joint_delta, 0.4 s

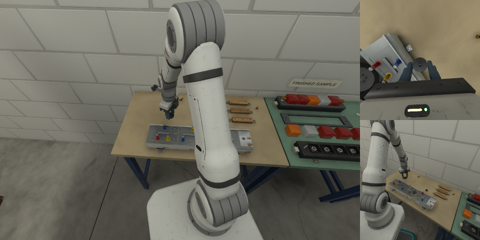R joints -4 31 115 0 34 -43, 536 36 110, 0 0 -100, 73 -68 0, 39. Torso joints 572. Base. Head -15 52. Camera -4 130 747, 60 -17 -78, -27 -96 0

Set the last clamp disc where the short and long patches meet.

R477412644505451307491 B500500500 E500500
